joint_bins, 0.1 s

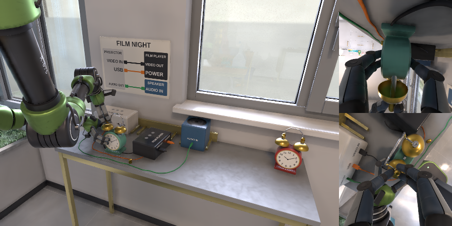R joints -38 13 91 -5 -62 164, 536 81 155, 20 -16 -97, -66 -75 -1, 6, tips 0 -12 145, 12 10 147, -12 12 147. L joints 5 0 71 83 -40 156, 537 64 66, 16 -90 -41, 98 18 0, 44, tips 0 30 145, 12 -30 146, -12 -30 146. Torso joints 696. Base. Camera -94 -657 578, 78 49 -38, 54 -84 2

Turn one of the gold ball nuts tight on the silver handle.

136 128 128 160 116 80 22 128 128 128 128 128 128 128 128 128 128 128 128 128 128 128 59 128 128 128 128 128 128 128 128 128 128 128 128 128
